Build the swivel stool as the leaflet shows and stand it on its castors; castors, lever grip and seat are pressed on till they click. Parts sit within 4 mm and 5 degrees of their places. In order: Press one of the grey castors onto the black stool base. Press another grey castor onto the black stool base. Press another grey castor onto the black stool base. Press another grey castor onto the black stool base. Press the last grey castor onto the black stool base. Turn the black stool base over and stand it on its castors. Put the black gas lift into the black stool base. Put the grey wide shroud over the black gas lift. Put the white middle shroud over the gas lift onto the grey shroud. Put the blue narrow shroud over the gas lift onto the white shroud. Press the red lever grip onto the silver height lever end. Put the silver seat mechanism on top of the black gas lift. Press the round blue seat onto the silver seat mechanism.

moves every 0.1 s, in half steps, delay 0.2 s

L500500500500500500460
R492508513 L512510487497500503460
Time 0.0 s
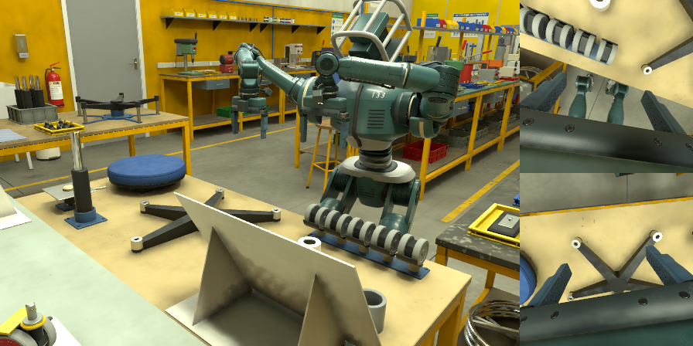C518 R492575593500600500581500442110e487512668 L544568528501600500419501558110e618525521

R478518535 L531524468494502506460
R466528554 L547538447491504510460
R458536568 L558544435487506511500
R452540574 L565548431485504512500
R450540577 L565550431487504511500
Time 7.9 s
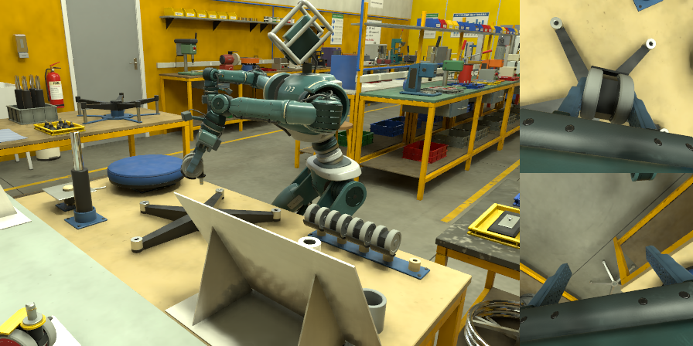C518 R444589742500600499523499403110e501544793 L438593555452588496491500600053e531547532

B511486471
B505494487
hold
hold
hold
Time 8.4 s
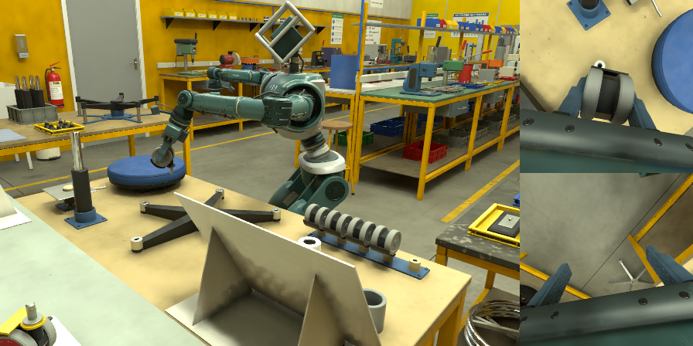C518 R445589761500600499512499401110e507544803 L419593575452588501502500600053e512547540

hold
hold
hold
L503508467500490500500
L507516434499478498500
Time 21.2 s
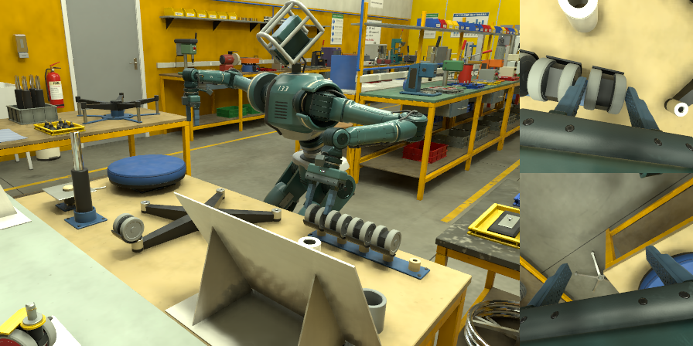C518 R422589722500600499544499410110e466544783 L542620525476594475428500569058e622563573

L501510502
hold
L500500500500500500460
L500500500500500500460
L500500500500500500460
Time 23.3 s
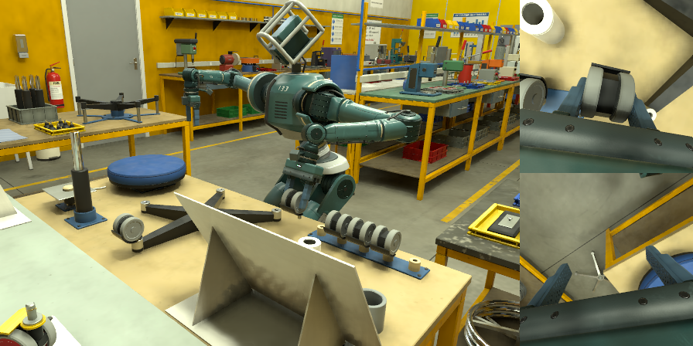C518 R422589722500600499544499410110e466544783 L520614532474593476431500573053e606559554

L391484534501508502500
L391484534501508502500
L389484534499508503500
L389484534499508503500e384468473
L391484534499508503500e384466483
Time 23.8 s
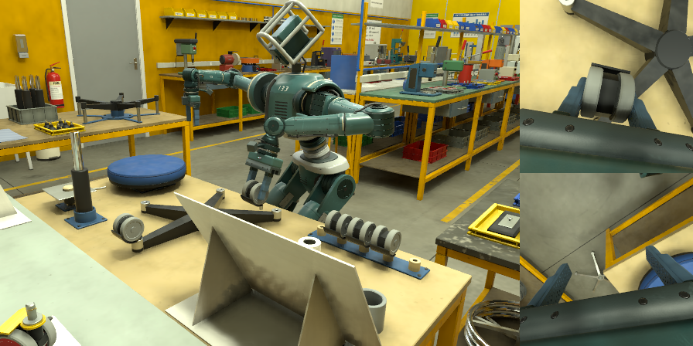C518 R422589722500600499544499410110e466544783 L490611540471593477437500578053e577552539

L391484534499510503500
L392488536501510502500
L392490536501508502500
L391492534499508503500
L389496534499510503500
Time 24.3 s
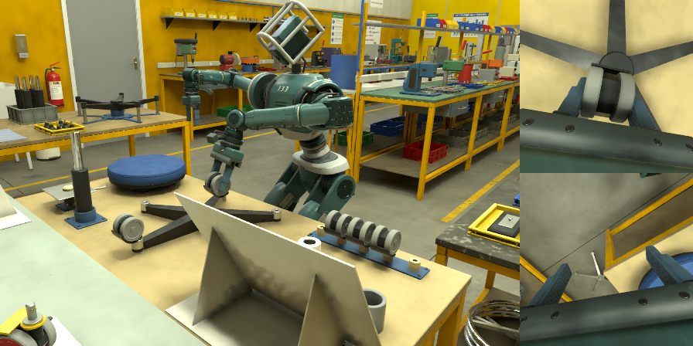C518 R422589722500600499544499410110e466544783 L461608549469593479444499583053e547545538

L391498534499510503500
L391500534499508503500
L390504532499508503500
L390508532499508503500
L394512531497508503500
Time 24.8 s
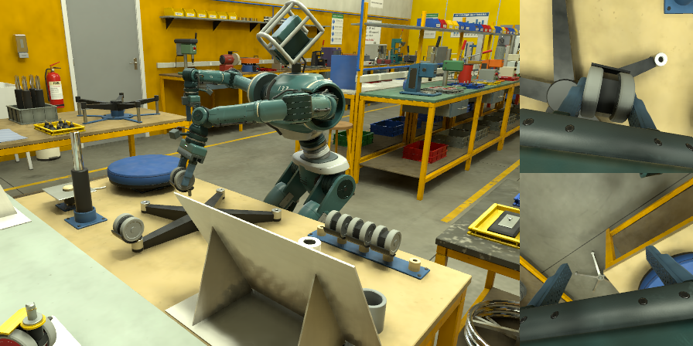C518 R422589722500600499544499410110e466544783 L432607559466592481450499587053e519545547

L412514527497508503500
L433510519
L463506509
L488502502500502500500
L501500497
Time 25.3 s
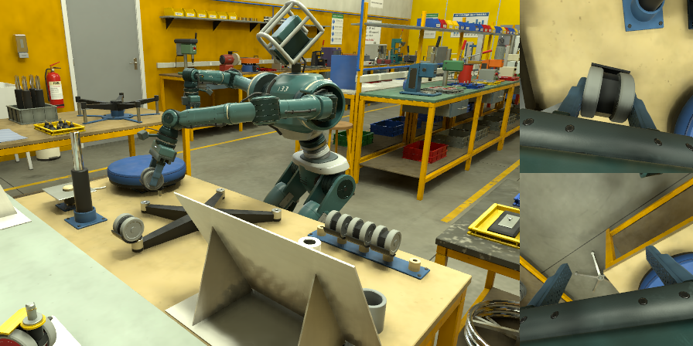C518 R422589722500600499544499410110e466544783 L409610566464591482455500589053e502549560

hold
hold
hold
L474504509
L449512518499498503500
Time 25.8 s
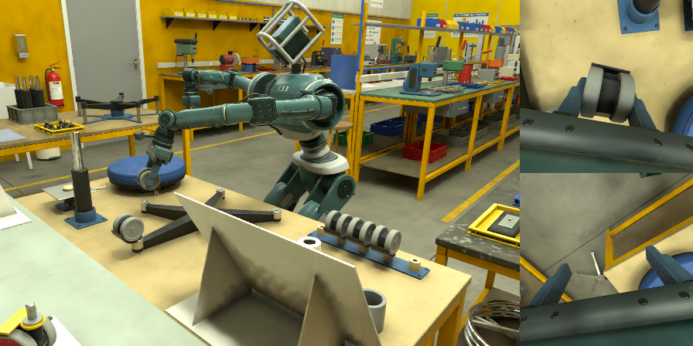C518 R422589722500600499544499410110e466544783 L409611566464591482456500590053e502550560

L446518521
L460518514
L479520507
L492522503
L497522499
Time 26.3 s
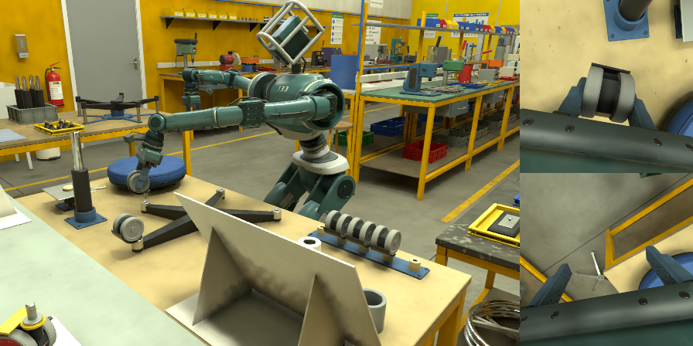C518 R422589722500600499544499410110e466544783 L398615569463591482455500589053e493554571

L500520500
L501526502
L502532499
L500534500
L499530498
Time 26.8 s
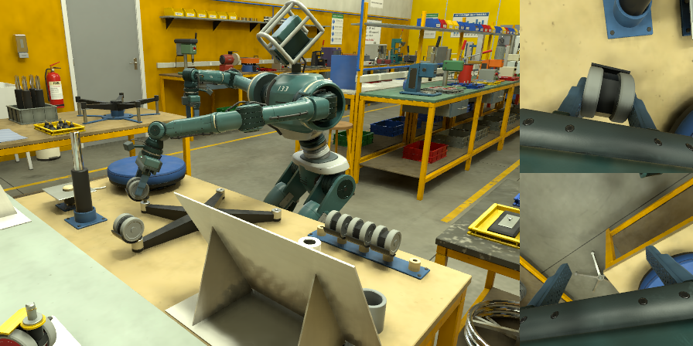C518 R422589722500600499544499410110e466544783 L398622570462591482455499589053e492558572

L502522499
hold
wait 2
L503510497
L503500497
L503496497
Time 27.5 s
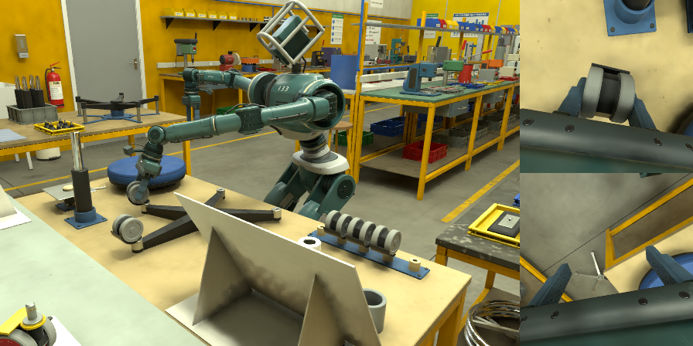C518 R423589723500600499544499410110e466544783 L397624570463591481455500589053e491559573

L503494497
L503492497
L503492497
hold
L502496499
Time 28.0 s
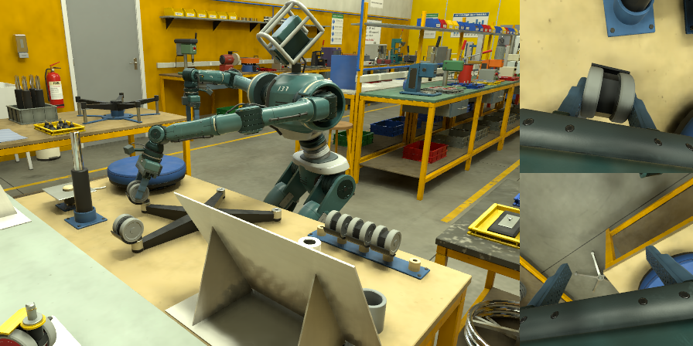C518 R422589722500600499544499410110e466544783 L398623570462591482455499589053e492558572

hold
hold
L502498499497500497514
L502498499497500497513
hold
hold
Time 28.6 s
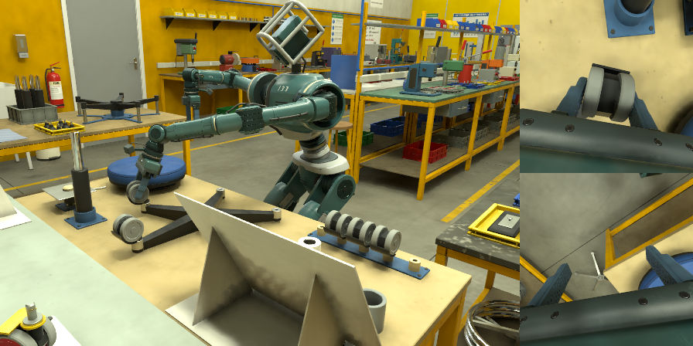C518 R422589722500600499544499410110e466544783 L398622569462591481455500589065e492558572

hold
hold
hold
L501476502
L501448502
L500424500
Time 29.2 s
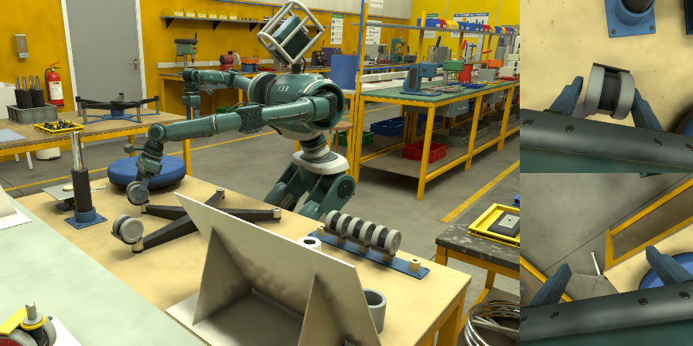C518 R422589722500600499544499410110e466544783 L398622569463591481455500589066e492557572

L500420500502500499500
L500430500
L500448500
L500472500
hold
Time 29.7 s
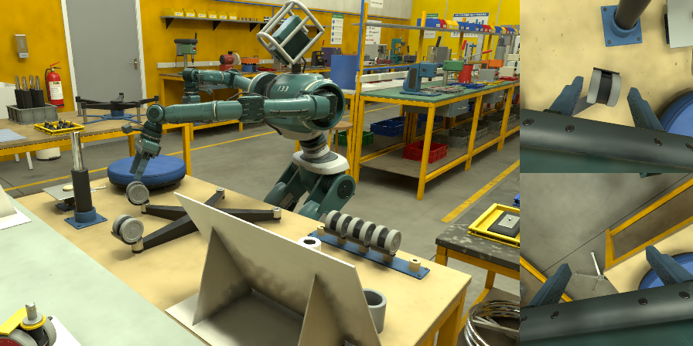C518 R422589722500600499544499410110e466544783 L398604569463591481455500589066e493548571

hold
hold
B500500503
B500502513
B499504528
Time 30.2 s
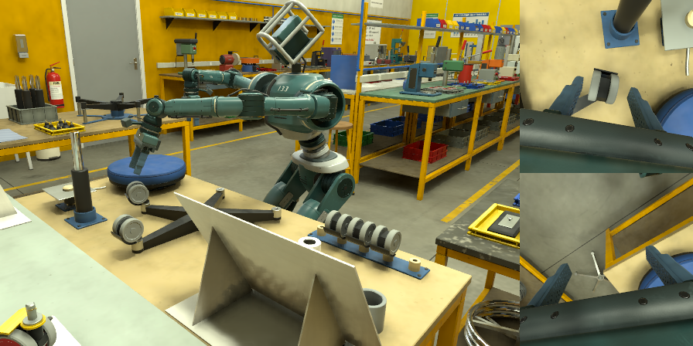C518 R422589722500600499545499410110e466544783 L398601569463591481455500589066e493548571

B499506542
B498508555
B498509564
L500500500 B498510571
B498510574
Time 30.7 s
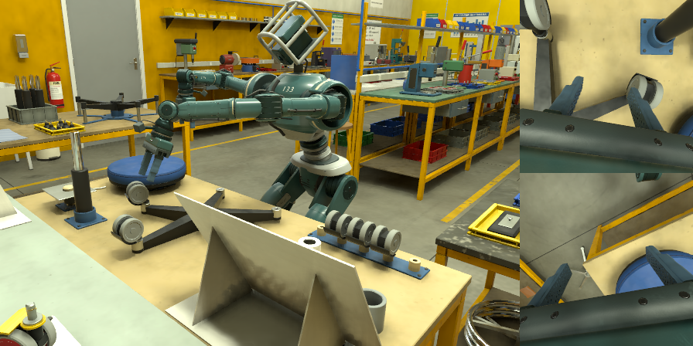C518 R418589699500600499559499419110e451544766 L419601544467591475441500581066e513548561

B497511574
B497510571
B498509565
B499508557
B499506545
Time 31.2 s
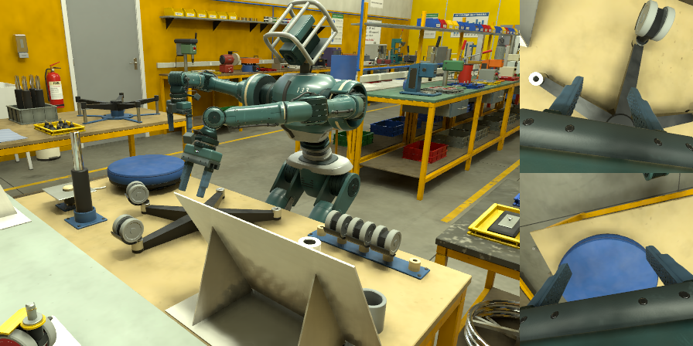C518 R419589662500600500578500437110e433544735 L460601512474591468422500562066e546548553

B499504531
B499502516
hold
hold
hold
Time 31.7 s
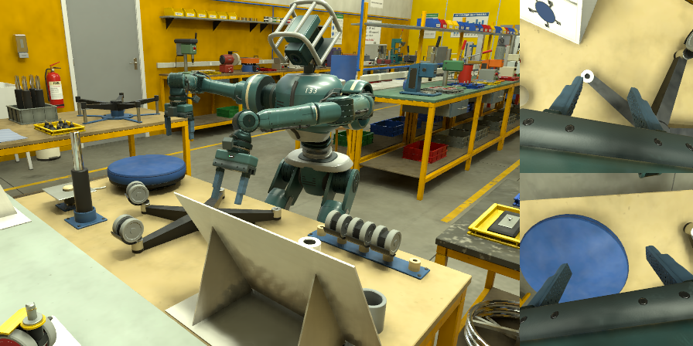C518 R422589647500600500584499445110e429544722 L478601503477591465416500554066e559548553

hold
L504500501500500500492
L529502503500502500500
L557502506498504501500
L583504507499506503500
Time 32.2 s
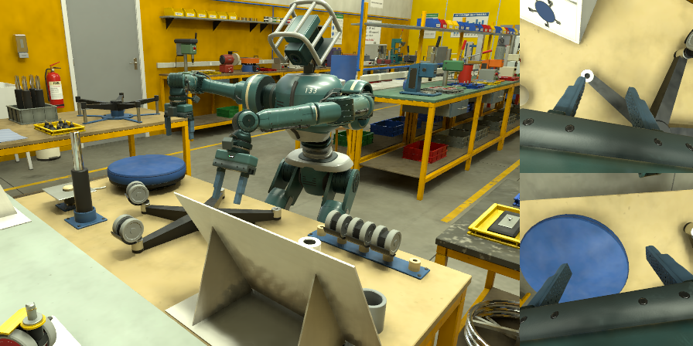C518 R421589648501600500584499445110e429544722 L480602504477591465416500555058e562547551

L594506509499506503500
L601506511498506501500
L601506511498508501500
L601506511498508501500
L603508511500508500500
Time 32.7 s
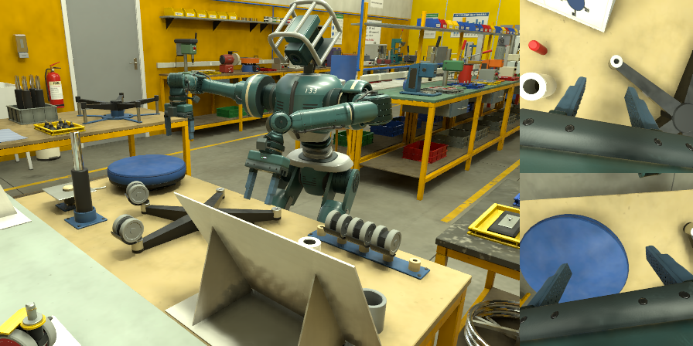C518 R421589648501600499584499445110e429544722 L504603506474590465420500560058e591545545

L601508511500508500500
L601506509499506503500
L603506509498506501500
L603508511498506501500
L601508509498508501500
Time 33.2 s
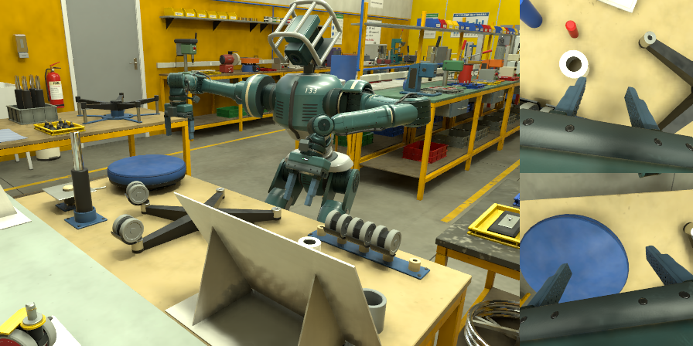C518 R421589648501600500584499445110e429544722 L531604509470589465424500565058e619547550

L597508511498508501500
L582506510
L561504506500504500500
L533502503
hold
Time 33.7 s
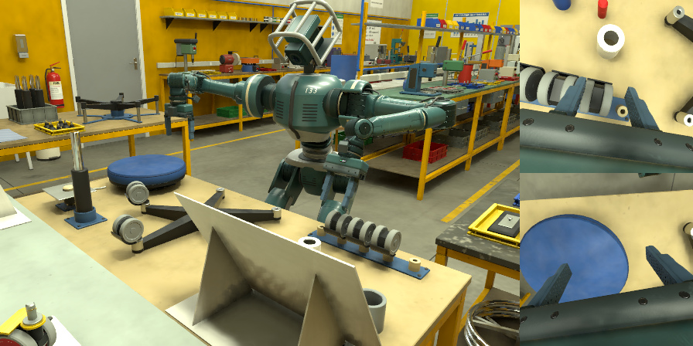C518 R421589648501600500584499445110e429544722 L554606512467588465427500569058e640551561

hold
hold
L497528499
L496554499
L496566501498498501500e490508495
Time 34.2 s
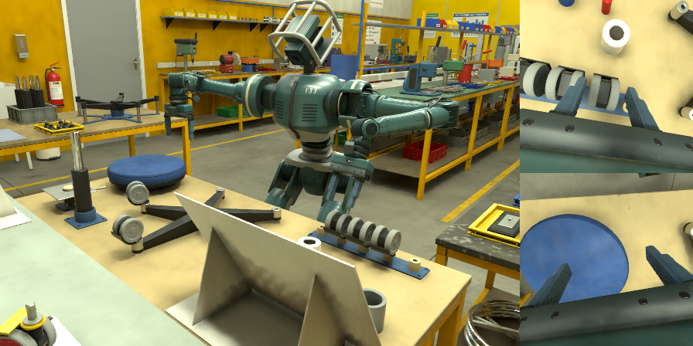C518 R421589648500600500584499445110e429544722 L555608512467588466428500569058e641551562

L499562503e494506494
L501556504
L503548503
L503530501
hold
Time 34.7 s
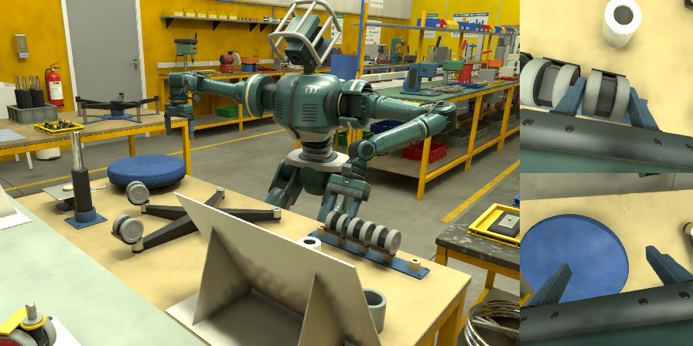C518 R421589648500600500584499445110e429544722 L555624512467588465427500568058e639554561

L500500500
L500498500500502500460
L500498500500500500460
L500500500500500500460
L500500500500500500490
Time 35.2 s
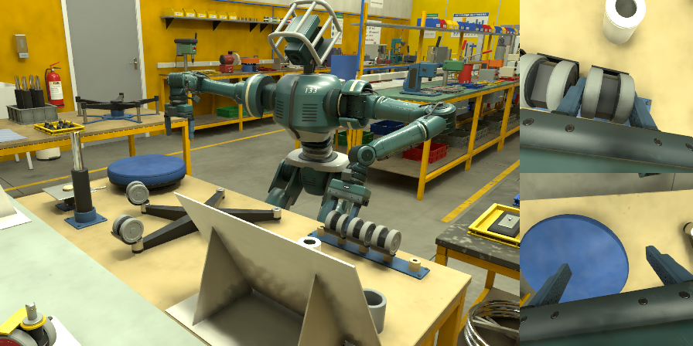C518 R421589648500600500584499445110e429544722 L555625512467588465427500569053e639554561

L500500500500500500490
L500500500500500500490
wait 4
L497472499
L492448496
L462446488
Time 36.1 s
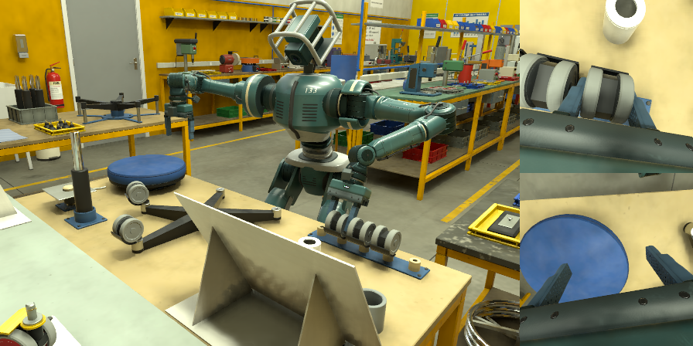C518 R421589648500600500584499445110e429544722 L555623512467588465427500569053e639554561

L426464477499500503500
L405480470499500503500
L398486468e412488454
L396488469497500503500e408488460
L396488469
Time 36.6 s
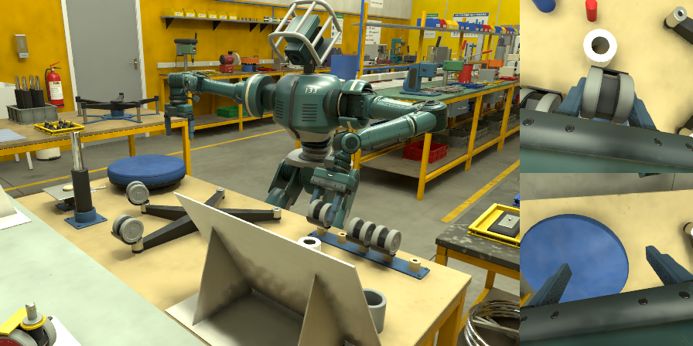C518 R421589648500600500584499445110e429544722 L536615506466587465428500569053e624551552

L396488469497500503500
L393486467
L393488467497500503500
L398490470
L415490475
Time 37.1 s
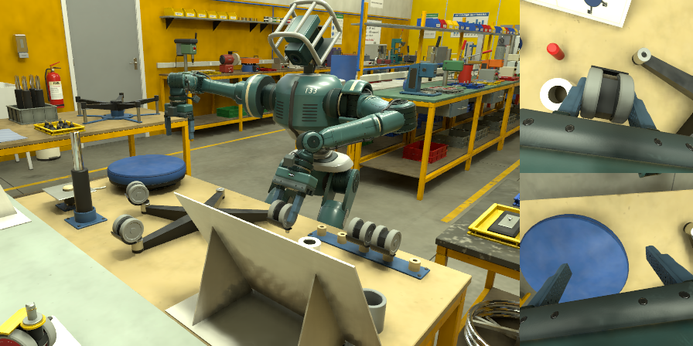C518 R421589648500600500584499445110e429544722 L508612498464586463427500569053e597551545

L436492480496500501500
L466496487
L490498495
hold
hold
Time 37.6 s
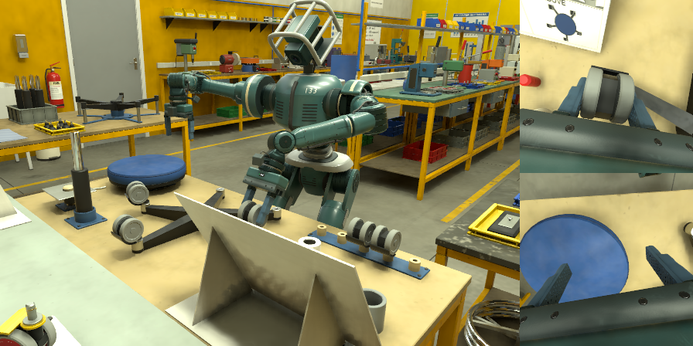C518 R421589648500600500584499445110e429544722 L494610493464585461427500569053e582552546

L468502492
L437508484
L425512486498502501500
L436512486
L461516492
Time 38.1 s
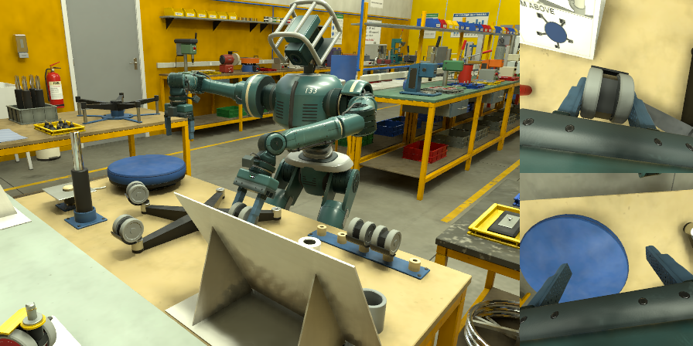C518 R421589648501600500584499445110e429544722 L484612491463585461428501569053e570555548

L484524497
L499524498
L500522500
L500528500
L500534500
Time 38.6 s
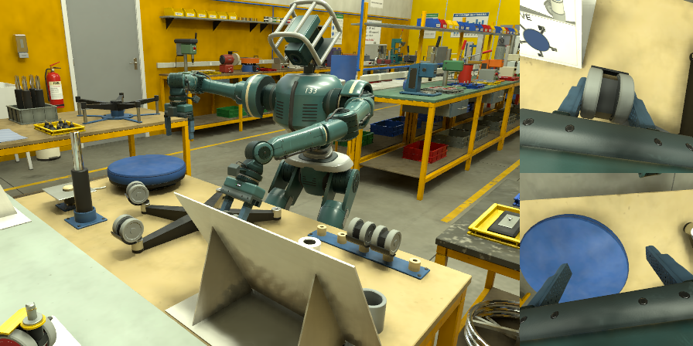C518 R421589648500600500584499445110e429544722 L479617490463584461428501569053e563559551

L502536499
L502532499
L500522500
L500518500500500500500
hold
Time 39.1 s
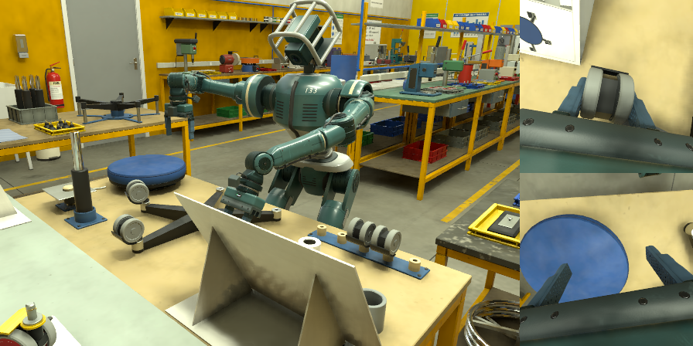C518 R421589648500600499584499445110e429544722 L479623490463584461428500569053e561562552

hold
hold
L501508502
L501500502
L500496500
L500492500
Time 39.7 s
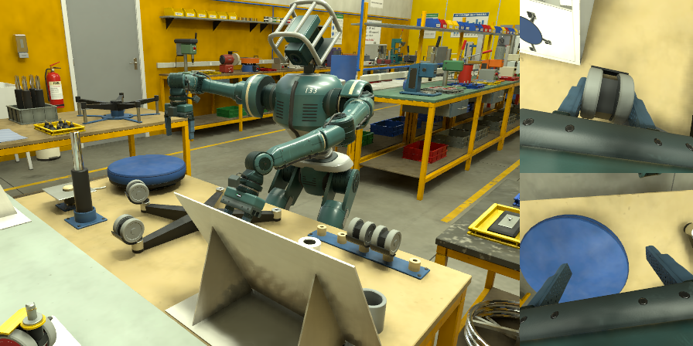C518 R421589648501600500584499445110e429544722 L479623490463584461428500569053e562562552

L500492500
L500492500
hold
hold
hold
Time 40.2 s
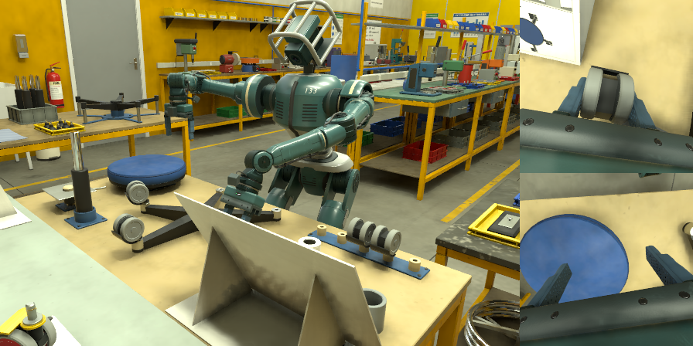C518 R421589648501600500584499445110e429544722 L479622490464584460428501569053e562561552

L500496500501500502515
L500496500501500502513
hold
hold
hold
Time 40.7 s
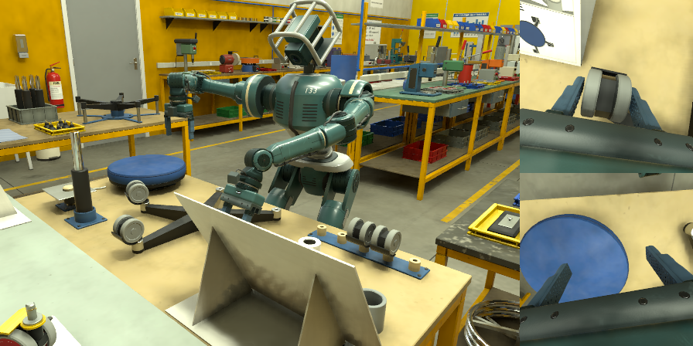C518 R421589648500600500584499445110e429544722 L479621490463584460428501569066e562561552

hold
hold
hold
hold
hold
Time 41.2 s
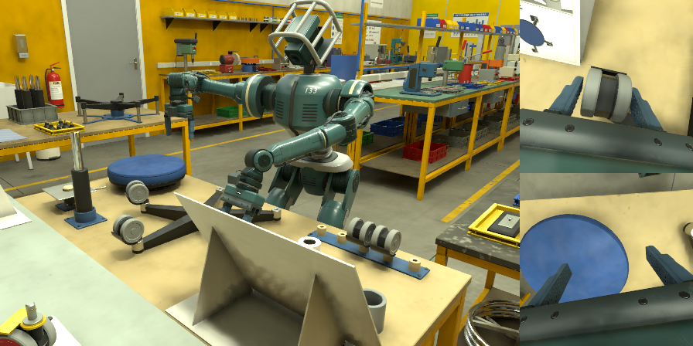C518 R421589648500600500584499445110e429544722 L479621490463584461428501569066e562561552

L502468499
L500434500
L500404500
L504396505502500499492
L517394517
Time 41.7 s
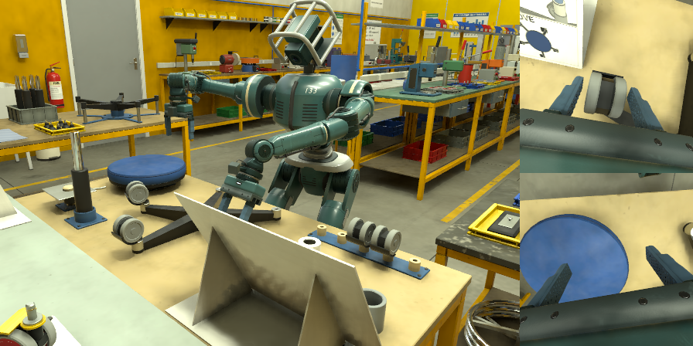C518 R421589648500600500584499445110e429544722 L479610490463584460428501569066e564555550

L528400532501500502500
L537404540
L540406543
L541408545
L541408545e552448503
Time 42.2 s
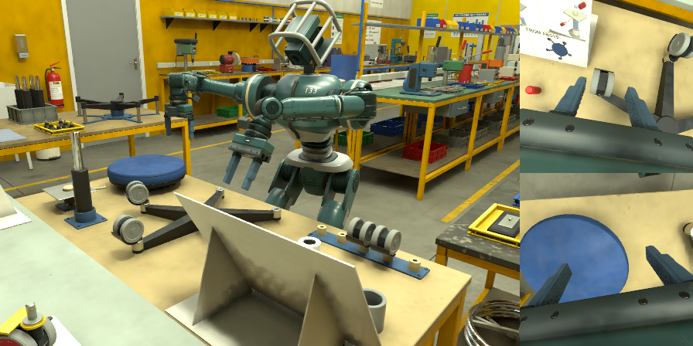C518 R421589648501600500584499445110e429544722 L487583498462584460428500569058e577540547

L540406543e545446508
L540406543
L540408543
L540410541
L534424537
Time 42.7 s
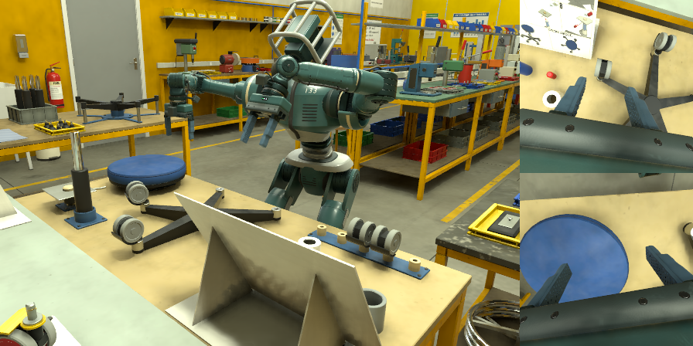C518 R421589648501600500584499445110e429544722 L498558509463584460428500569058e590528549

L525442529
L513470514
L506488504
hold
hold
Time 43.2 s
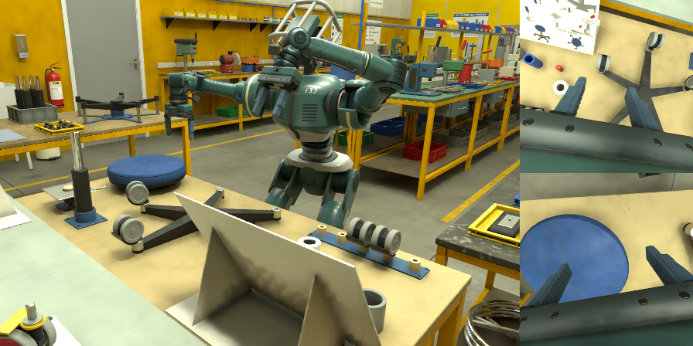C518 R421589648501600500584499445110e429544722 L503546515463584461428500569058e594522551

hold
L496502501501500502500
L493504505506500504500
L489508512512498509500
L483512519518494515500e504504499
L478514527526492519500e504504499
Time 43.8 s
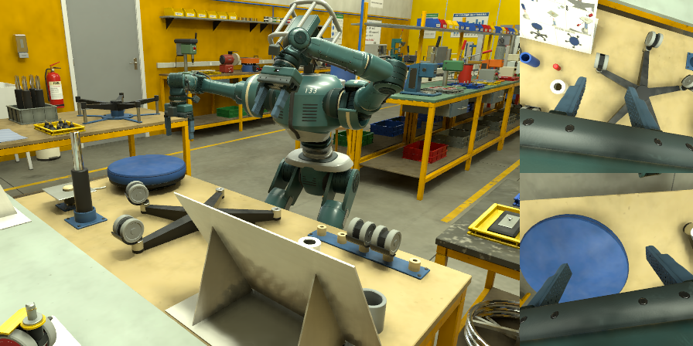C518 R421589648500600500584499445110e429544722 L502546517460584464427495568058e594523551

L473512533533490522500e503508497
L467512539539486527500e504514494
L465510544547482530500e506516494
L463506551555480531500e508520493
L462500554564476533500e510524492
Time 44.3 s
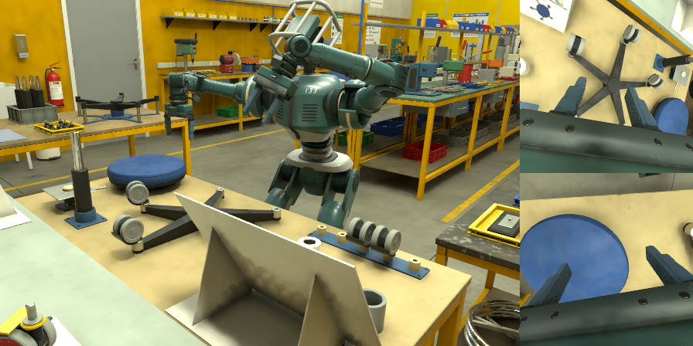C518 R421589648500600500584499445110e429544722 L494550526445582485425459552058e595526550

L461490552573472534500e510524492
L461480552582468535500e510526492
L463468547592466532500e510528492
L467460539599466529500e510530492
L471450525607464528500e514532493
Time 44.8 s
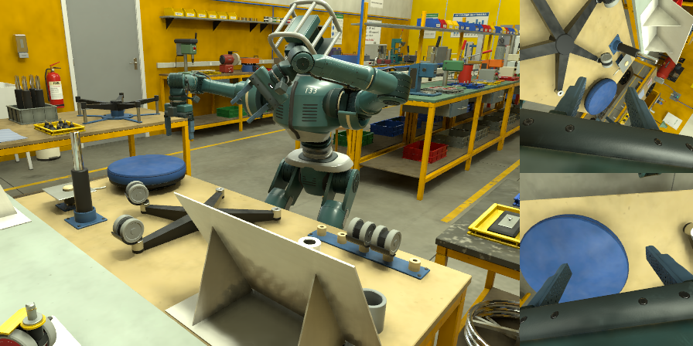C518 R421589648501600500584499445110e429544722 L484546540422560517438423488058e598532548

L476444510617464525500e513530493
L484440491626464520500
L490444472633464517500
L497450450638466518500
L505460430643468516500e516534497
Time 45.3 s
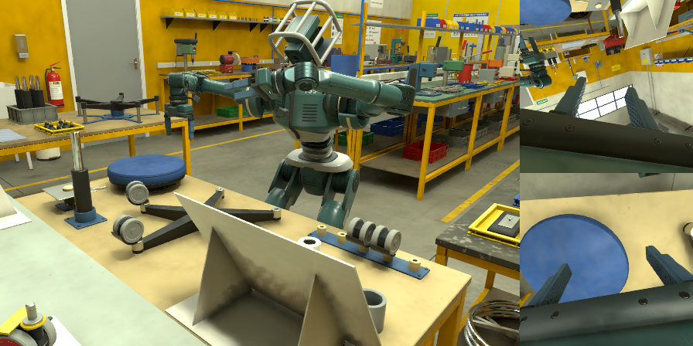C518 R421589648500600500584499445110e429544722 L478532540405514528470478407058e601540546

L513476415647472514500e516530499
L519498402651474515500e519532500
L526520393652474517500
L532544391653474519500
L538570396653476519500
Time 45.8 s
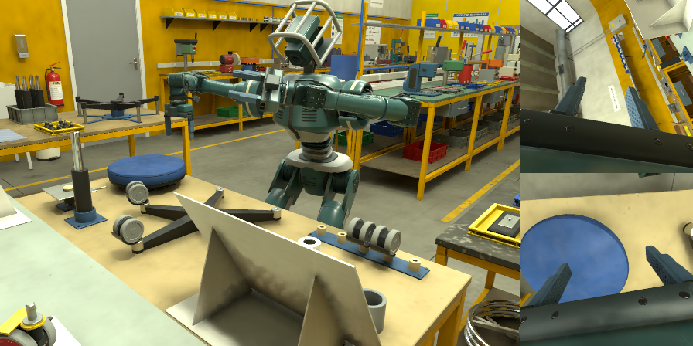C518 R421589648500600500584499445110e429544722 L482528517402483493488588453058e606549546

L541592405653476519500
L544610421649472520500
L547626439646470519500
L553638456641466516500
L569644472631460511500
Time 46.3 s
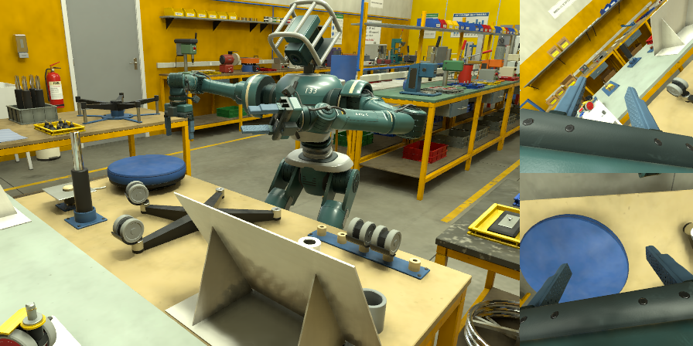C518 R421589648501600500584499445110e429544722 L493553494411506455468562572058e612557547

L590646484614458498500
L607632492588462484500
L618608497560468473500e547510520
L623586501541476465500e548510521
L625570505529484462500e546506522
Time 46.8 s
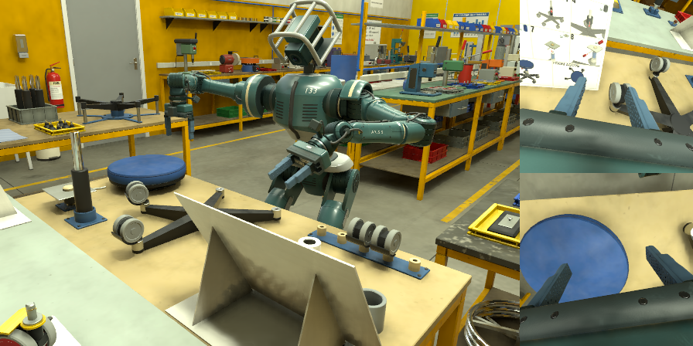C518 R421589648501600500584499445110e429544722 L518588490431555452438489578058e622562551

L620554509523492462500e544504523
L613544515519496464500e542500523
L604536519516496467500e534498520
L594526520515498471500e533498520
L582520522515500476500e527498518
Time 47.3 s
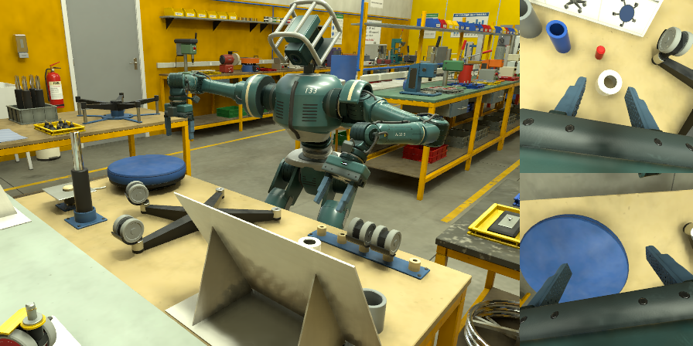C518 R421589648501600500584499445110e429544722 L548603494457582462428494569058e634563557

L569514522514500478500e522498515
L555510519510500482500
L546506516510500486500
L534504512507502491500
L522502507504500494500
